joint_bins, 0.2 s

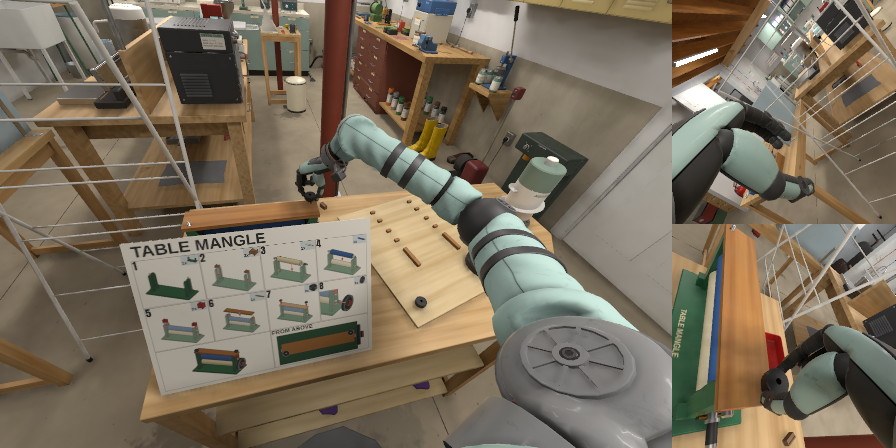R joints 55 58 -30 84 98 -80 16, 604 -284 193, -1 2 -100, 83 55 0, 13, tips 13 21 104, 13 57 105, 5 38 52. L joints 115 116 -101 124 -127 46 -143, 496 398 361, 39 0 -92, -92 0 -39, 46, tips 12 -10 105, 17 -69 106, 3 -69 105. Torso joints 232. Base. Head -31 37. Camera 140 -45 600, 59 -42 -69, -52 -85 7

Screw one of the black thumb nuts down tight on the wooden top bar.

127 128 128 128 127 129 128 0 128 128 128 128 128 128 128 128 128 128 128 128 128 128 128 128 146 128 128 128 128 128 128 128 128 128 128 128 128 128 128 128
